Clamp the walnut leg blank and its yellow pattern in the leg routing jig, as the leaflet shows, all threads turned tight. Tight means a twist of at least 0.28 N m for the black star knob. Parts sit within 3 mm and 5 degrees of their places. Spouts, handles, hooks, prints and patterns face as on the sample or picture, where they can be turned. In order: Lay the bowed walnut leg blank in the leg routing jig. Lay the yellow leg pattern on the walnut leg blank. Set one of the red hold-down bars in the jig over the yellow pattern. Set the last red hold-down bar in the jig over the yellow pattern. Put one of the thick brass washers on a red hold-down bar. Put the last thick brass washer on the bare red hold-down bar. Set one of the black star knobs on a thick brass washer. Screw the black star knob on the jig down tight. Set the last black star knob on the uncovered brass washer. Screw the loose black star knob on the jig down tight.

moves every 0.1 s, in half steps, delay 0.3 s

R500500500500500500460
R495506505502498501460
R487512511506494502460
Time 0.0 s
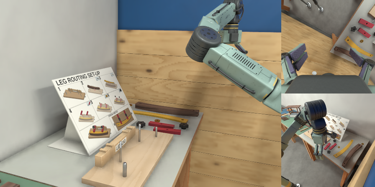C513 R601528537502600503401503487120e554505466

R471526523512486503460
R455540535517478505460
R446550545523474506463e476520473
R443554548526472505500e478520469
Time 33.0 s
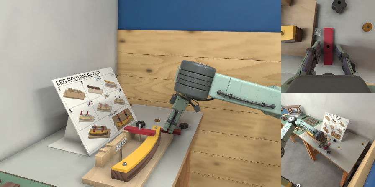C513 R535596511463593508522500597046e538527419

hold
R500490500500500500490
R501476498500500500490
R496452493
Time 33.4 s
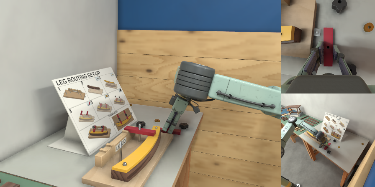C513 R535597511463593508522500597028e538528419

R492432485e513466475
R478420467500502500500e522462452
R468424445500504500500e527470433
R456438427500504500500e530486415
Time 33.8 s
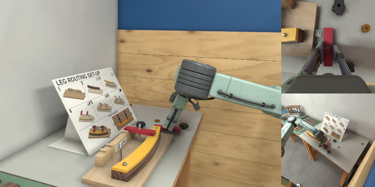C513 R534592511463593508522500597028e539526417

R449450415500504500500e534498408
R446464410500504500500e537506411
R443472405500504500500e542512410
R442478403500504500500e542518416
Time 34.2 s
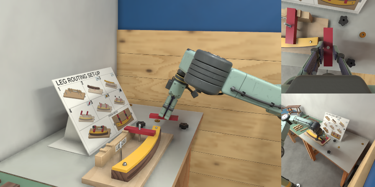C513 R528576500464593509525500597028e544520404

R440482402498504501500e542522423
R441486405498504501500e542522433
R440490402500504500500e544522438
R441494400500504500500
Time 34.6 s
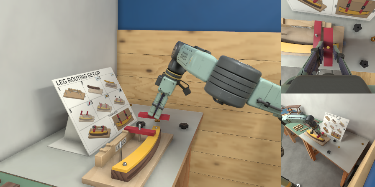C513 R516570480464593511528499596028e553523384

R441496400499504502500
R441502405499504502500e534526460
R441508405499504502500e533524464
R453516423500504500500e524524473
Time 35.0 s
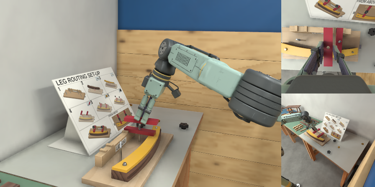C513 R504568459465593512531499595028e562528371

R465522440e518522480
R479522465498502501500
R491516487
R499510498
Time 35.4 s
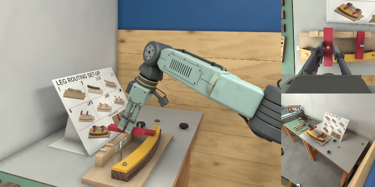C513 R492569440465593514534499594028e569534363

hold
hold
hold
hold
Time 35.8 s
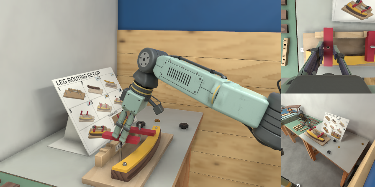C513 R489573435465593513535500594028e570536362

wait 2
R500500500
R500502500
R500504500
R500506500
R500512500
R500518500
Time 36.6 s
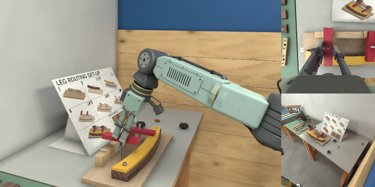C513 R489574435465593513535500594028e570537362

R500524500
R500528500
R500524500
R502514501
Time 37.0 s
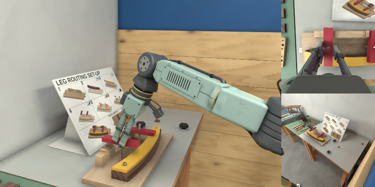C513 R489577435465593513535500594028e570538361

R500510500
R500510500
R500510500
R500508500
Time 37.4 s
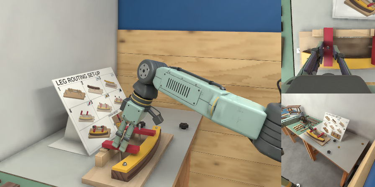C513 R489581435465593513535500594028e570541361

hold
hold
hold
R500500500500498500513
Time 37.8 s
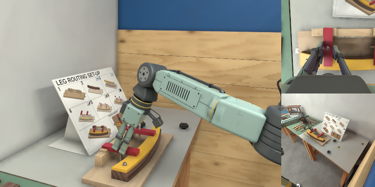C513 R489583435465593513535500594028e570542361

hold
hold
hold
hold
hold
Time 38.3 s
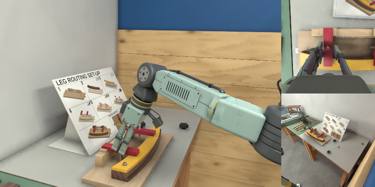C513 R489583435465593513534500594036e570542361

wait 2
R500490500
R502478501e502482501
R502458501e501472502
R501444504500502500505e498470506
R506440522500504500500e490472512
